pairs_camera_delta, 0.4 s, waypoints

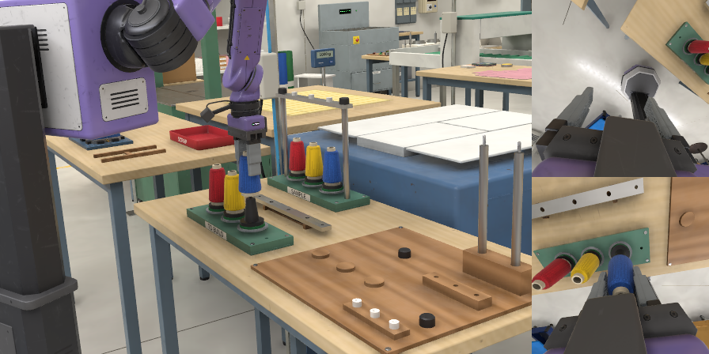R -39 -21 1581, 6 97 25, 48 19 -86, 45. L -462 -246 1754, 6 97 25, 81 10 -58, 94. Base. Camera 534, -6 -97 -25

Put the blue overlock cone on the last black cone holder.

R: position x=+3 y=+54 z=+14 rotation rx=-0.3 ry=-0.3 rz=-0.2 grip=-10 | L: position x=+0 y=+0 z=+0 | base forward=+0 left=+0 turn_left=+0.0
